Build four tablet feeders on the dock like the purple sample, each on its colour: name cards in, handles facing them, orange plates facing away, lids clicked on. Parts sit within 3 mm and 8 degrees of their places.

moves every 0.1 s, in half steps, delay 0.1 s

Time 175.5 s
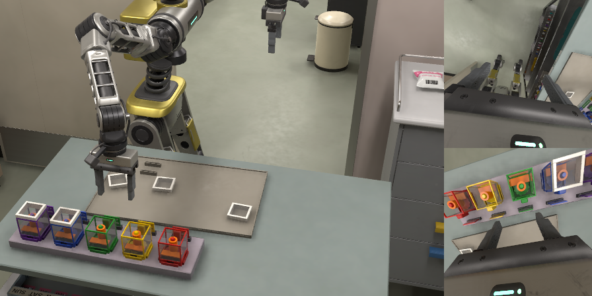C533 R434742561497599489403500525072e414660630 L541704708500600500476500403110e534657780

R631502533501502498500
R631500533501502498503
R630502536502502499500
R630508536
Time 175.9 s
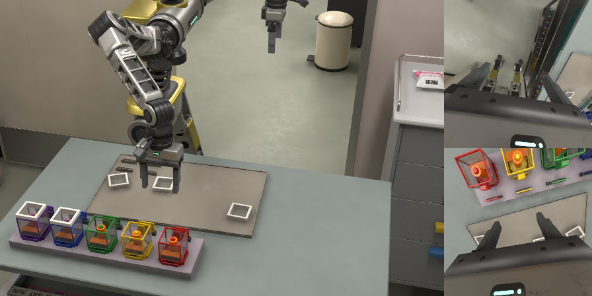C533 R462742568497599489403500526075e424658628 L541704708500600500476500403110e534657780

R631516533499502498500
R627530532499502498500
R622544532
R611558528
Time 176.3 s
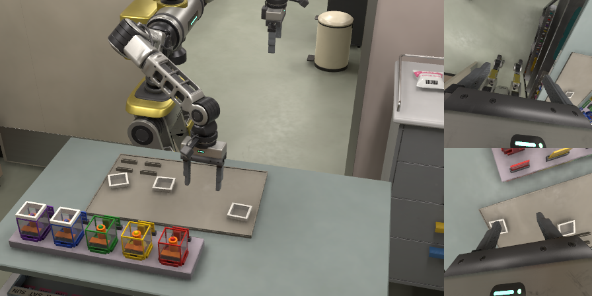C533 R489747576496599490404499527075e437661622 L541704708500600500476500403110e534657780

R599566523499502498500
R577570517
R555566512
R531550506
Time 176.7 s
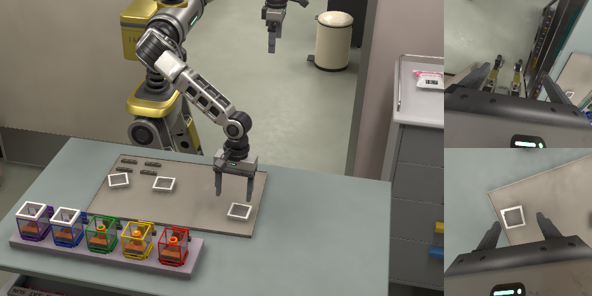C533 R508761581496599490404499528075e455669619 L541704708500600500476500403110e534657780

R513532501
R504516499
R499506498
hold
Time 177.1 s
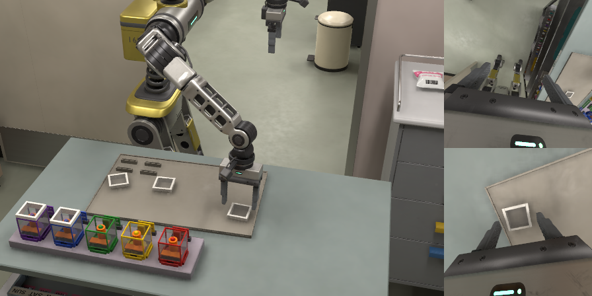C533 R510767581497599490404500528075e461673618 L541704708500600500476500403110e534657780

hold
R502506499
R504512499
R504520499
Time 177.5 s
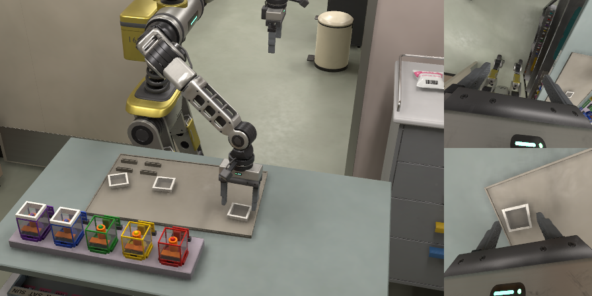C533 R510768581497599490404500528075e461673618 L541704708500600500476500403110e534657780

R500524500
R500522500
R500516500
R500508500
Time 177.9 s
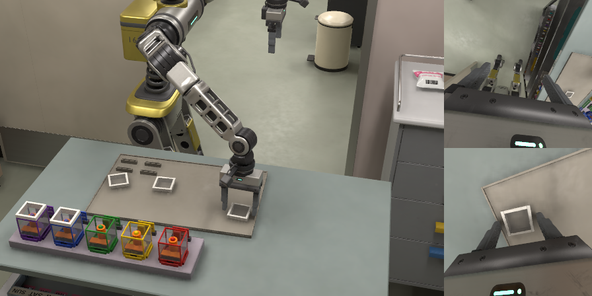C533 R511773581497599490404500528075e463676618 L541704708500600500476500403110e534657780

hold
R500500500
R500500500500500500473
hold
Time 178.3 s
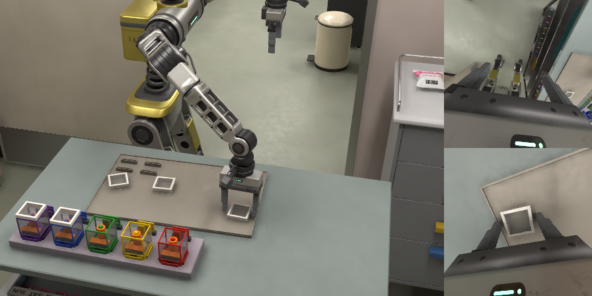C533 R511773581497599490404500528073e463676618 L541704708500600500476500403110e534657780

hold
hold
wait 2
R500486500
R498468499
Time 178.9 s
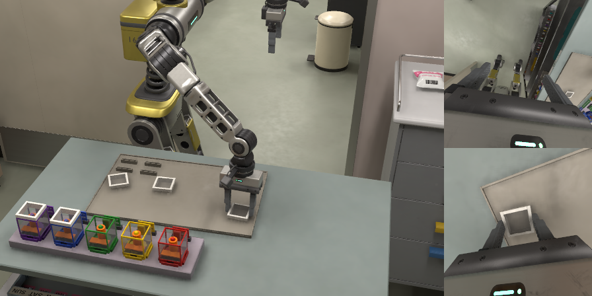C533 R511773581497599490404500528057e463676618 L541704708500600500476500403110e534657780

R484446496
R468428490
R447416479
R428416470501498502500
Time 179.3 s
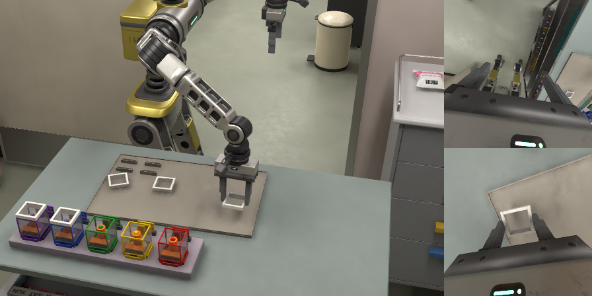C533 R506760579498599489404501528057e456671618 L541704708500600500476500403110e534657780

R408430465
R394446458
R387468456500498500500
R384484454
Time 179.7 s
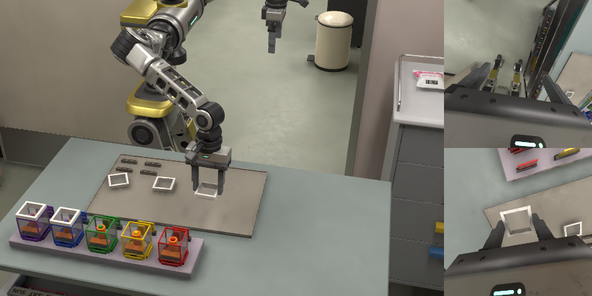C533 R486747571497599490404500527057e438666620 L541704708500600500476500403110e534657780

R387496456
R386498454499498502500
R386500454
R386498454
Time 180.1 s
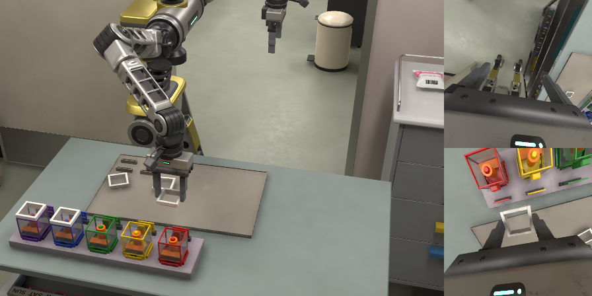C533 R462746562497599490403500525057e427664623 L541704708500600500476500403110e534657780

R387498456
R389500457500498500500
R394500458
R403500462
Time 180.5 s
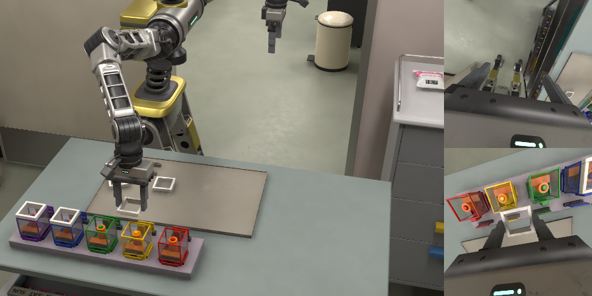C533 R438746552498599490403501525057e421667624 L541704708500600500476500403110e534657780

R421500467499498502500
R440500477
R463500487
R484502494
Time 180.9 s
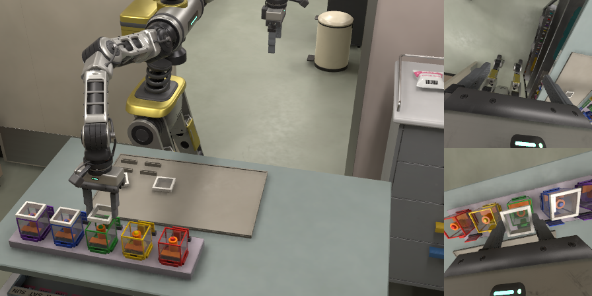C533 R422746546497599489403500524057e419673622 L541704708500600500476500403110e534657780

R493508496
R498512499
R500510500
hold
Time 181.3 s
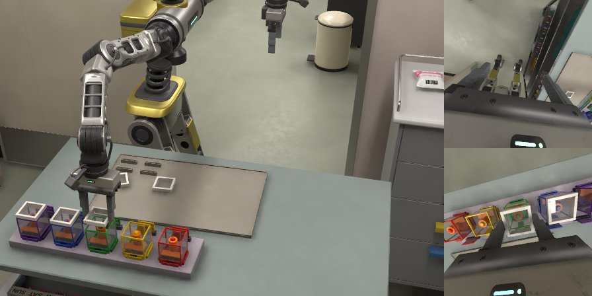C533 R421748546497599489403500524057e419675621 L541704708500600500476500403110e534657780

hold
hold
R500508500
R500516500500502500500
R500522500
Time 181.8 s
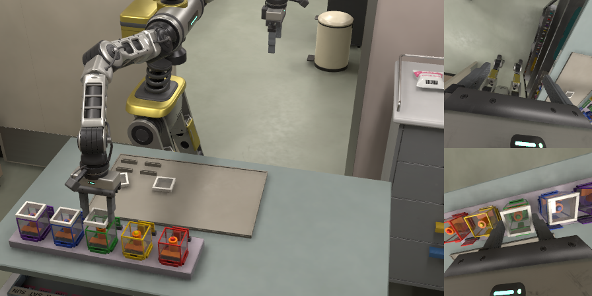C533 R421749546497599489403500524057e419676621 L541704708500600500476500403110e534657780

R500520500
hold
R502504499
hold
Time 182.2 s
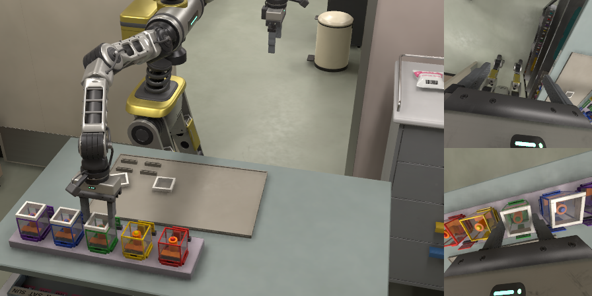C533 R421752546497599489403500525057e419677621 L541704708500600500476500403110e534657780

hold
R500510500
R500516500
R500524500
R500530500
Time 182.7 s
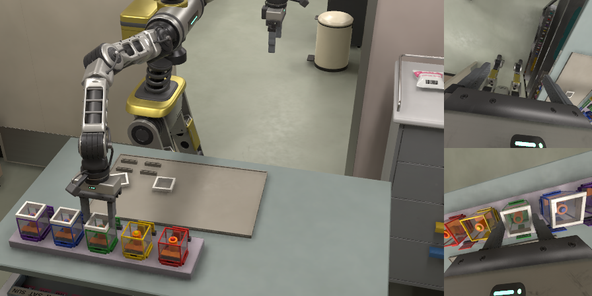C533 R421752546497599489403500525057e419678620 L541704709500600500476500403110e534657780

R500534500
hold
R502524499
R502516499
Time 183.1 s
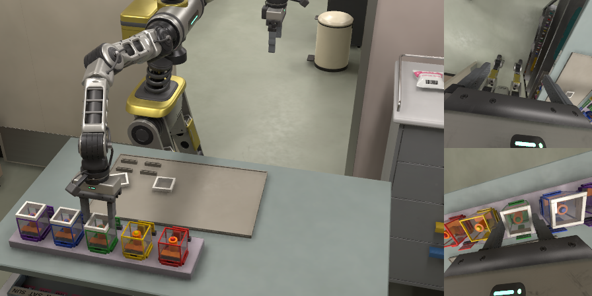C533 R421752546497599488403500525057e419678620 L541704709500600500476500403110e534657780

R502508499
R500502500
R500500500
hold
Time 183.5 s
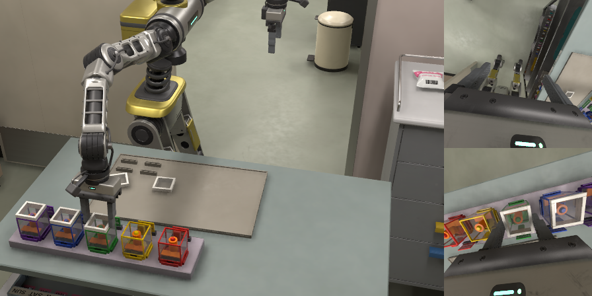C533 R421752545497599489403500525057e419677621 L541704708500600500476500403110e534657780

hold
R501500502502500499512
hold
hold
hold
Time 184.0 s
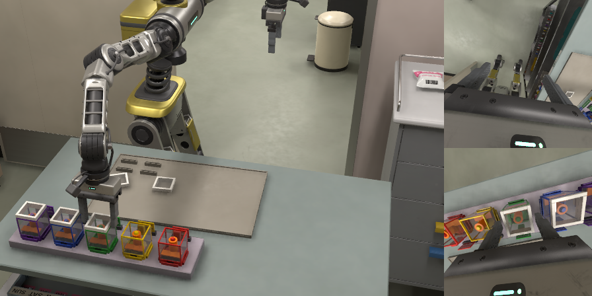C533 R421752546497599490403500525069e419678620 L541704708500600500476500403110e534657780

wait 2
R499488498
R500476500
R502468506
R508472514
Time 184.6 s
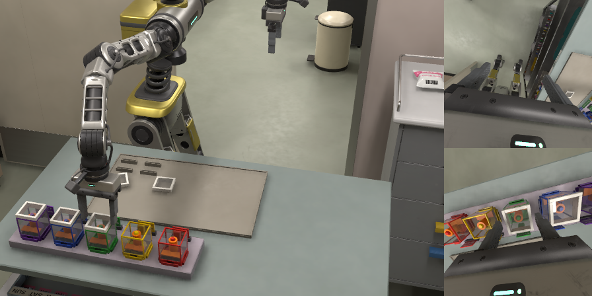C533 R421749546497599490403500525069e419677621 L541704708500600500476500403110e534657780

R516482531500498500500
R526494551
R537500577500498500500
R546500595500496500503
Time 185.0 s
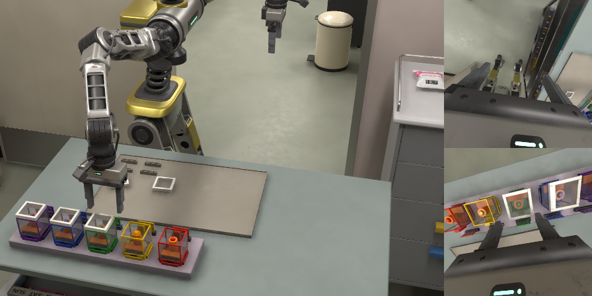C533 R426746556497599489403500523069e415664628 L541704708500600500476500403110e534657780

R554500608
R560500615502496499500e495434551
R560502616502496499500
R560506615502496499500
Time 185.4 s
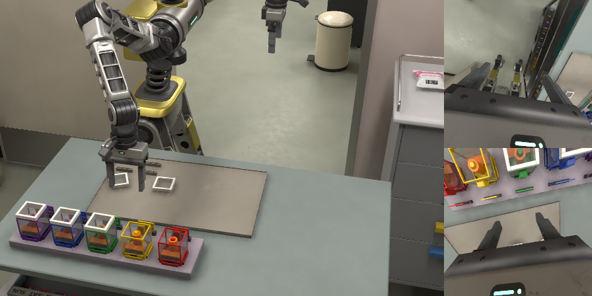C533 R437746577497599489402500521072e414652636 L541704708500600500476500403110e534657780

R560520615502496499500
R559534613502494499503
R552550602
R544562586
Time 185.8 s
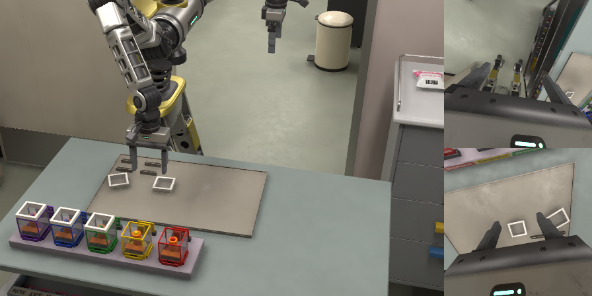C533 R449751600497599489402499518075e421641643 L541704708500600500476500403110e534657780

R532568564501498498500
R522564544
R511548524
R505532509
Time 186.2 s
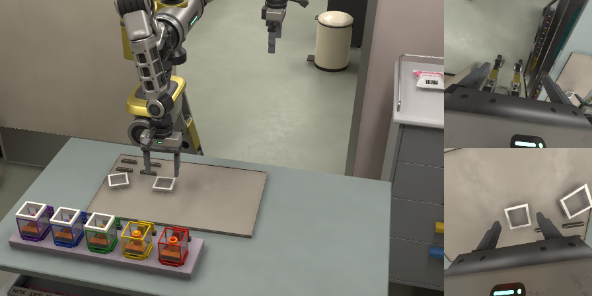C533 R455765613498599489401500516075e443642636 L541704708500600500476500403110e534657780

R501516502
hold
R499500498
hold
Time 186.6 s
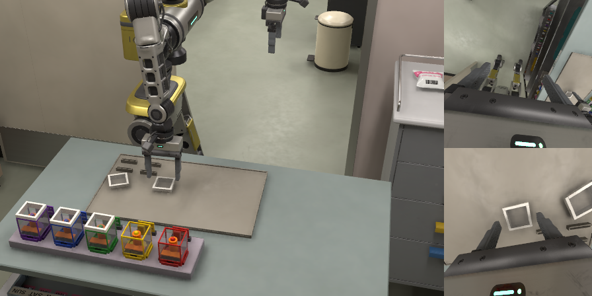C533 R455767613499599490401500516075e446643635 L541704708500600500476500403110e534657780

hold
hold
R500506500
R500512500
R501520498
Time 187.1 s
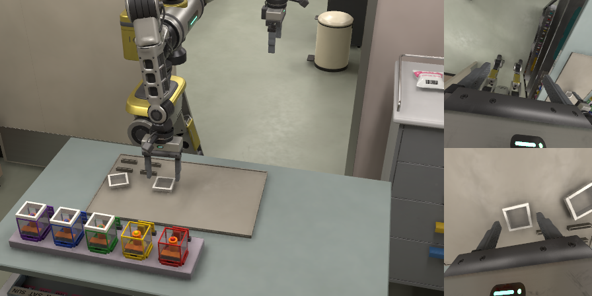C533 R455768613499599490401500516075e447643634 L541704708500600500476500403110e534657780

R501524498
R500522500
R499518502
hold
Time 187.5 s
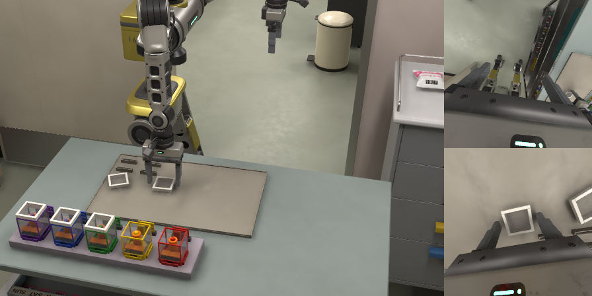C533 R455773613499599490401500516075e455648631 L541704708500600500476500403110e534657780

R500502500
hold
R500500500500498500473
hold
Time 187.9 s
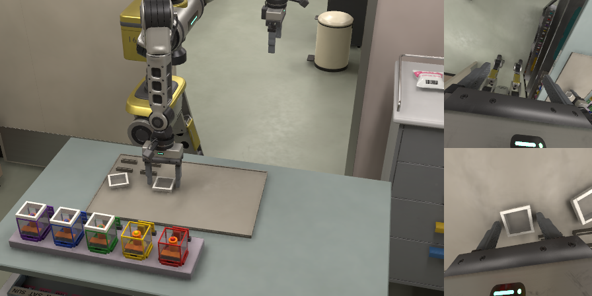C533 R455773613499599490401500516075e456648631 L541704708500600500476500403110e534657780

hold
hold
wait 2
R500486500
R501468498e436476515
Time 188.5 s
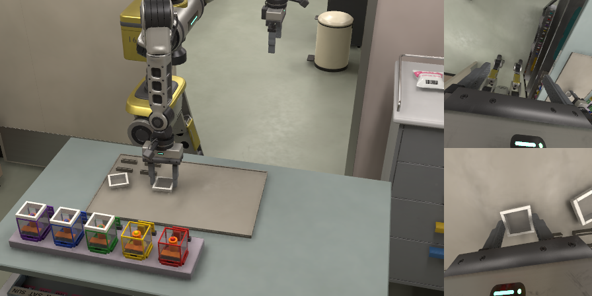C533 R455773613499599490401500516057e456648631 L541704708500600500476500403110e534657780

R498450484e397470523
R495438472500502500500e386476530
R493426450e387486534
R491416426501502502500e401498533
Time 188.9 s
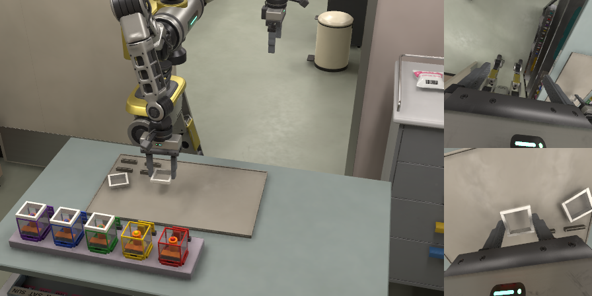C533 R454762609499599489401500517057e437642636 L541704708500600500476500403110e534657780

R486424402500504500500
R482440385500504500500
R482464377500504500500
R481482375
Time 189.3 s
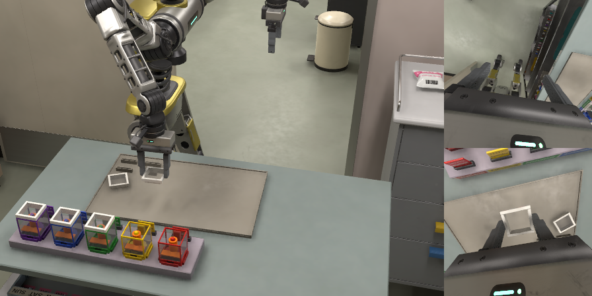C533 R451746584498599490402500519057e420648637 L541704708500600500476500403110e534657780

R481494375498504501500
R481498373498504501500
R482500379498504501500
R483502389
